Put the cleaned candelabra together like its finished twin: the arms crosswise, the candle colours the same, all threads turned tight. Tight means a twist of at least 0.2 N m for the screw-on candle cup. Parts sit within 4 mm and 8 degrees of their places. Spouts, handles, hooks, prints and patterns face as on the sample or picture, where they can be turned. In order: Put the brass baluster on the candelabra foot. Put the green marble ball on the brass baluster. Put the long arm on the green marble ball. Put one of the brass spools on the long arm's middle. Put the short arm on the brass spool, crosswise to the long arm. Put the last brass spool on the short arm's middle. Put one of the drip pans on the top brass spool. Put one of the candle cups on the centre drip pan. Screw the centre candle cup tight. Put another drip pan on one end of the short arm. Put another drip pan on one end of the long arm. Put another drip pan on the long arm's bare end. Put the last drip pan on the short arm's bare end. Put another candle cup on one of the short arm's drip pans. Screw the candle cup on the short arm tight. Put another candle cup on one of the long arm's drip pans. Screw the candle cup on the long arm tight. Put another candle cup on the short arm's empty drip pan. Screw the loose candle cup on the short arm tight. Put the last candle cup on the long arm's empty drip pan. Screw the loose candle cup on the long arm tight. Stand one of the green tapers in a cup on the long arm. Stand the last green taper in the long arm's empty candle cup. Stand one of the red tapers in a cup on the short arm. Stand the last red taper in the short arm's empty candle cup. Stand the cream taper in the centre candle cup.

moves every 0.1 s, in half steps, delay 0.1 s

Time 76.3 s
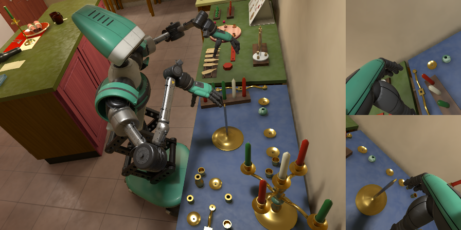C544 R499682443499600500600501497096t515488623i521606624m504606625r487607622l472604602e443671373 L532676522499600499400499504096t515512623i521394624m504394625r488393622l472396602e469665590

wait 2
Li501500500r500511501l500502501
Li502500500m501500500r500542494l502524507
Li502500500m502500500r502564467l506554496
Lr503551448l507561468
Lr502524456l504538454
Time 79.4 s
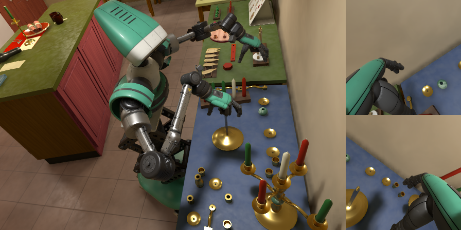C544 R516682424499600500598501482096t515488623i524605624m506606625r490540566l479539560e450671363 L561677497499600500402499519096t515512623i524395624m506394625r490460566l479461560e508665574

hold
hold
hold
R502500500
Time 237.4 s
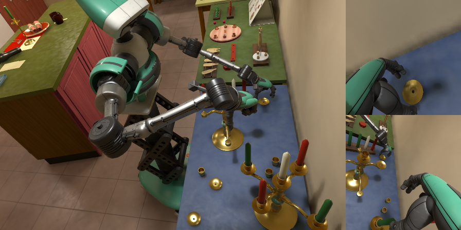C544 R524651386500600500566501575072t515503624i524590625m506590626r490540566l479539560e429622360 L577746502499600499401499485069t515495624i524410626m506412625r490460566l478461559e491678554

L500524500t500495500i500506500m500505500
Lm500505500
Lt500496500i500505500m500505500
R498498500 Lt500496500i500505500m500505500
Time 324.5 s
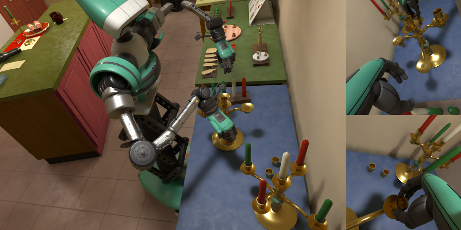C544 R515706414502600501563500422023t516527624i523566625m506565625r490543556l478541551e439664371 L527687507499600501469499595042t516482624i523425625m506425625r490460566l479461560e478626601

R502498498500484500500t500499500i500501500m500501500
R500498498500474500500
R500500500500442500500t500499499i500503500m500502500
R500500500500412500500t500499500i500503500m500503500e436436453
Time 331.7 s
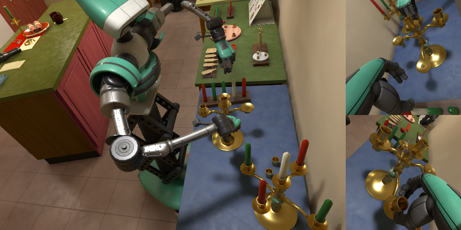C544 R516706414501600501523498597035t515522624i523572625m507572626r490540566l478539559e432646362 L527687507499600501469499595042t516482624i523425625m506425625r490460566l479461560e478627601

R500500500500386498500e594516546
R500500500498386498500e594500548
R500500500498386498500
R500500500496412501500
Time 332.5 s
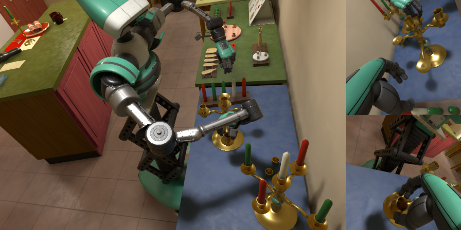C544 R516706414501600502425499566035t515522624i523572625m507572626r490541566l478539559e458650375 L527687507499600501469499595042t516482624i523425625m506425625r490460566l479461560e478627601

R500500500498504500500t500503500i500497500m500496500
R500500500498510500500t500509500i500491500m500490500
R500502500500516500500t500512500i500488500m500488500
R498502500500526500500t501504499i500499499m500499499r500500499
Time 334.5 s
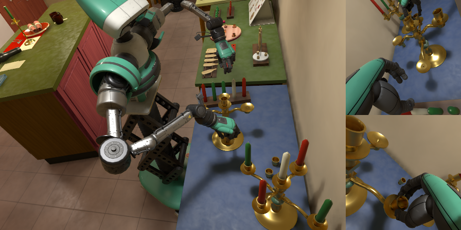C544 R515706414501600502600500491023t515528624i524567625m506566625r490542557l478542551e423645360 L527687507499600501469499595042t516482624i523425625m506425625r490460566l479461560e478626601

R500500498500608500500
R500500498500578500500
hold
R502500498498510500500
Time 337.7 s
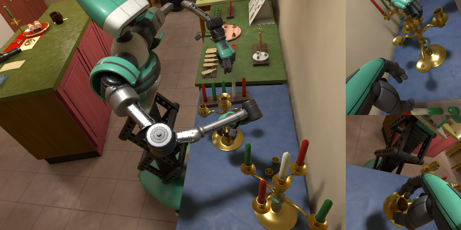C544 R516706414501600502424499566036t515521625i523572625m506572625r490540566l479539560e458652376 L527687507499600501469499595042t516482624i523425625m506425625r490460566l479461560e478626601

hold
R502500500500502500500t500504500i500497500m500498500
R500500500500504500500t500509500i500492500m500492500
R500500500500508500500t499512500i500488500m500489500
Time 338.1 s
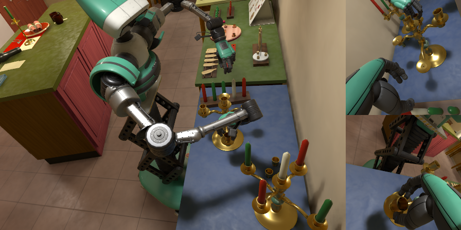C544 R516706414501600502425499566033t516523625i523571625m506571625r490540566l479539560e458652376 L527687507499600501469499595042t516482624i523425625m506425625r490460566l479461560e478626601

R498500498500516500500t500503499i500499500m500499500
R498502498500528500500t500506498i500500499m500500499r500500499l500501499
R500502500500558502500t502512496i499497498m500498498r500500497l501500497
R500500500502590502500t502514496i499495498m500495498
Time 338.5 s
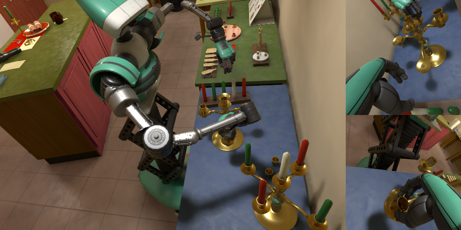C544 R516706414501600501436500576025t514526624i524567625m506567625r490540565l478539559e456652375 L527687507499600501469499595042t516482624i523425625m506425625r490460566l479461560e478626601

R498498500502610502500r500500497l501501497e413490449
R496498501502614502500t501513497i499493499m499494498r500500497l501500497
R498498500502614502500
R498498502502612502500t502513497r500500497l500500498
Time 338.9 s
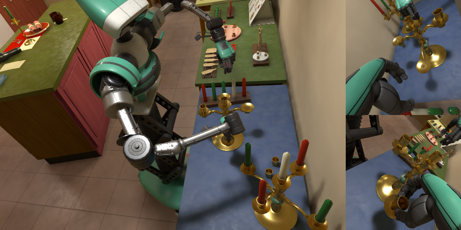C544 R516707414500600501504499600023t514528624i524566625m506567625r490540561l479539555e441651366 L527687507499600501469499595042t516482624i523425625m506425625r490460566l479461560e478626601

R498498502502606500500t503513497m500494498r500500497l500500498
R498500500502598500500
R498500500500592500500r500501498l500501498
R498500500500588502500
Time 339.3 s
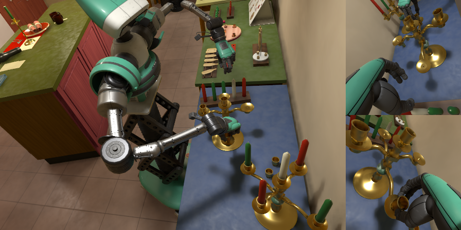C544 R515707414501600502569498573023t515528624i524566626m506567625r491540558l479539553e425645360 L527687507499600501469499595042t516482624i523425625m506425625r490460566l479461560e478626601

R500500502500588502500
R500500500500590500500i499493498r499501499l500501499
R500500500500594500500
R500500500500600500500
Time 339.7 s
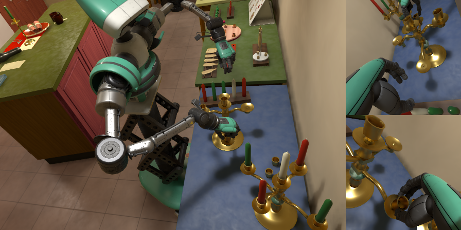C544 R515706414501600502598499520023t515528624i524567626m506567625r490541557l478541552e421644360 L527687507499600501469499595042t516482624i523425625m506425625r490460566l479461560e478626601

R502500500500608500500r500501499l500501499
R502500498500614500500
R501500496498616502500e586570547
R502500498498592502500
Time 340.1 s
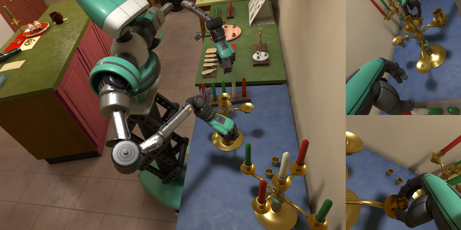C544 R515706414502600503586500449023t515528624i524566625m506567625r490542556l478542551e429653364 L527687507499600501469499595042t516482624i523425625m506425625r490460566l479461560e478626601

R502500498496550503500
hold
R499500496498504500500
Rt505513496r500501500
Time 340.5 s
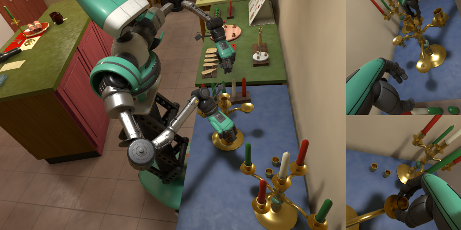C544 R516706414502600502566500425023t514528624i524566625m506566625r490542556l478542551e439660369 L527687507499600501469499595042t516482624i523425625m506425625r490460566l479461560e478626601

R499500496
R499500496498506502500t505518495i498492498m500493498l500500501
R501500496500540502500t506530489i498485495m500487495r500500501l501499501
R501500496500574502500t507540481i497480492m499482492e557530543
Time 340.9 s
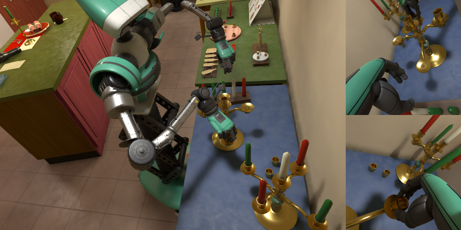C544 R515706414502600502563500422023t515528624i524565625m506566624r490543556l478542551e439661369 L527687507499600501469499595042t516482624i523425625m506425625r490460566l479461560e478626601

R502500500500580502500i497480492e577484531
R500500500501570504500t509542480i496480492m499482492r500500499l500500499e581430512
R500500498501562504500m500481491e574408505
R497500496500548502500t513541480e552432509
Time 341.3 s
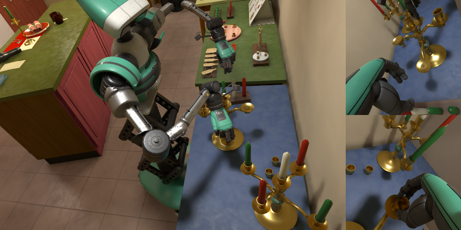C544 R516707414502600502518501402020t510529624i524564625m506565624r490543557l478541551e452658374 L527687507499600501469499595042t516482624i523425625m506425625r490460566l479461560e478626601

R497498496500526502500t514540481i497481493m499481492
R496500499500510502500t516538483i497483494m499483493
Rt516536485i498485495m499484494l500501500
Rt516534486i498486495m500485494
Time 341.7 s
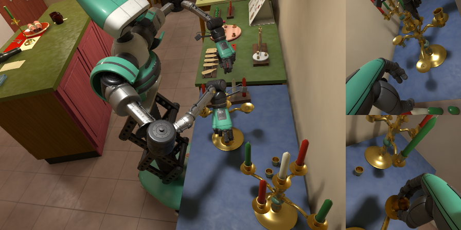C544 R516706414501600501501501400020t509529624i524563625m506565624r490543556l478541551e459649375 L527687507499600501469499595042t516482624i523425625m506425625r490460566l479461560e478626601

R498500498500504500500t516531488i497487495m499486495
R498500498500518500500t516529489m499487495e513484506
R498500498500534502500t516528490i497488496m499488495e524470510
R498500498500544502500t515527490e529468515
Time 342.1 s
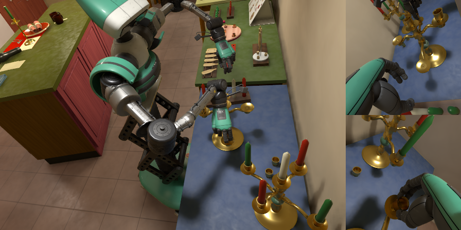C544 R516706414501600501494501400021t511528624i524564625m506565625r490543556l478542551e460648376 L527687507499600501469499595042t516482624i523425625m506425625r490460566l479461560e478626601

R498500500500542502500t516529489e525476516
R498500500500528500500m499487495
R498500498502514500500t517531488i496486495m499486495
R498500498t518532487m499485494
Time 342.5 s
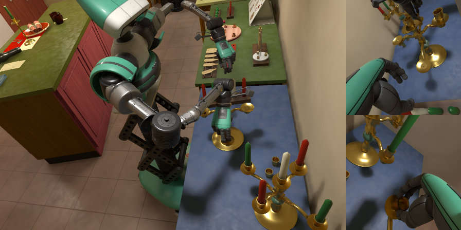C544 R516706414501600500472501404021t510529624i525563625m506566625r490543556l478542551e464643378 L527687507499600501469499595042t516482624i523425625m506425625r490460566l479461560e478626601

hold
Rt519532487
Rt511517496i498493498m499492498
R498500500500500500500t499500500i500499500m500499500e502490500
R498498500t500499500i500501500m500501500e504484499
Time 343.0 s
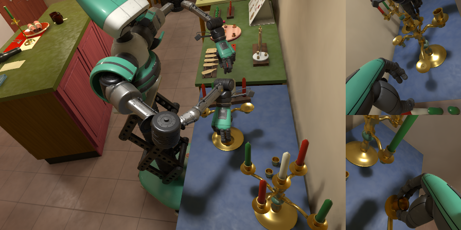C544 R516706414501600501472501404022t510528624i524563625m506566625r490543556l478542551e464643378 L527687507499600501469499595042t516482624i523425625m506425625r490460566l479461560e478626601

Rt501499500i500502500m500502500e504484499
R500490500500500500500t502499500i500503500m500502500e504482499
R504476499500496500500t502498500i500503500m500503500e506470501
R520472496500488500500t504491500i499509500m500508500r500499502l501498503e509456503
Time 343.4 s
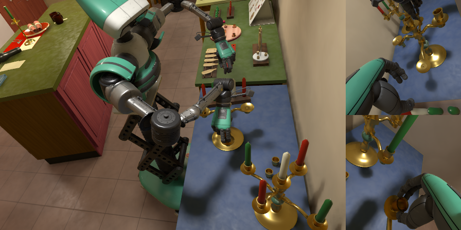C544 R516705413502600501472501404027t509525624i525566625m506568625r490543556l478542551e465640378 L527687507499600501469499595042t516482624i523425625m506425625r490460566l479461560e478627601

R543484490500474500500t505488499i499511500m500510500r500498506l500499503e511454506
R560500485500464500500t504492500m500507500r500499505l501497504e514468512
R568512484500458500500t502497500r500499503l500499505
R566520484500458500500t501501500r500500502l500500503
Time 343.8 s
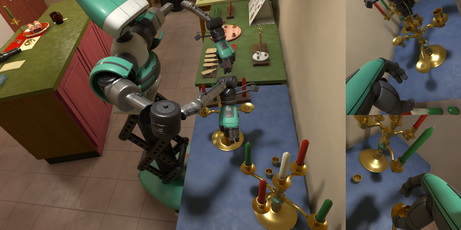C544 R525703411501600501490501400047t514515624i524577625m506578625r490541561l478540554e467632379 L527687507499600501469499595042t516482624i523425625m506425625r490460566l479461560e478626601

R562528485500458498500r500500502l500500503
R559534487500458498500r500500502
R557538490500458498500r500500502
R557542490500458498500r500500502l501500501
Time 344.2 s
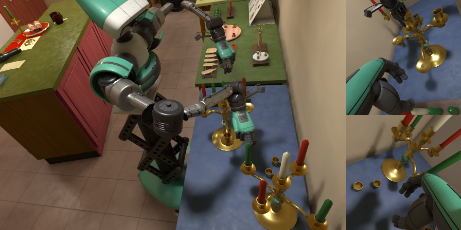C544 R537709408500600501519501402047t515516624i524577625m506578625r490541563l478539558e469633381 L527687507499600501469499595042t516482624i523425625m506425625r490460566l479461560e478626601

R555544488500458498500l501500501
R553546488500458498500r500499502
R551548489500458498500l500500501
R549550491500458498500
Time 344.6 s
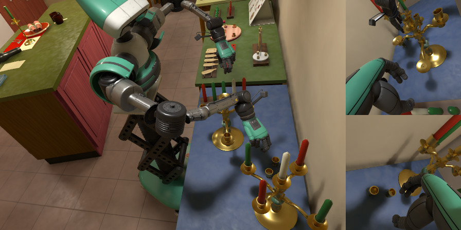C544 R548717406500600500547500412047t515516624i524577625m506578625r490540566l479539559e470636382 L527687507499600501469499595042t516482624i523425625m506425625r490460566l479461560e478626601

R549550491500460498500
R549552491500460498500
R547554491500458498500
R543556492500458498500
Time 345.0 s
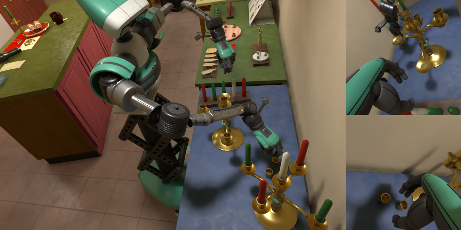C544 R558727404500600500569500428047t515516624i524577625m506578625r490540566l479539560e471641385 L527687507499600501469499595042t516482624i523425625m506425625r490460566l479461560e478626601

R537560493500458498500e508528521
R526548495500468498500e507522517
R512528498500482498500e504512509
R502508500
